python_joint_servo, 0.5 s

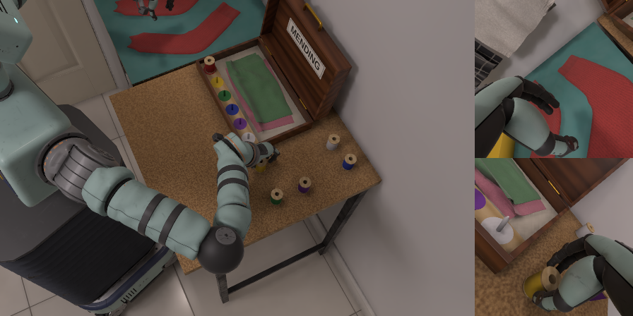R joints 33 87 -50 122 52 -66 99, 444 -374 39, 0 0 -100, 96 -27 0, 35, tips 12 16 104, 18 63 105, 3 63 105. L joints 62 50 -50 104 70 -95 89, 569 163 122, 1 0 -100, -100 0 -1, 44, tips 13 -11 104, 17 -68 105, 3 -68 105. Torso joints 235. Base. Camera 8 -716 1189, 31 31 -90, 70 -71 0
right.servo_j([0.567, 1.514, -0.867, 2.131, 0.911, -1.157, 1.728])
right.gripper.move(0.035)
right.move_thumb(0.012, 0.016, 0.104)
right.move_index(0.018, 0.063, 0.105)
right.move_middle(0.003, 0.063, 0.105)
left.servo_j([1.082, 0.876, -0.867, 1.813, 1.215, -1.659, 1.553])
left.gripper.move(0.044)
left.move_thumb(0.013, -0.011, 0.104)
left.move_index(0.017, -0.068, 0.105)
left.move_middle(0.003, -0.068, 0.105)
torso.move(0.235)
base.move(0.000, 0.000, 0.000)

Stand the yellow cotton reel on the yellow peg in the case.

right.servo_j([0.557, 1.503, -0.871, 2.122, 0.890, -1.150, 1.730])
right.gripper.move(0.010)
right.move_thumb(0.014, 0.035, 0.100)
right.move_index(0.017, 0.050, 0.103)
right.move_middle(0.004, 0.056, 0.104)
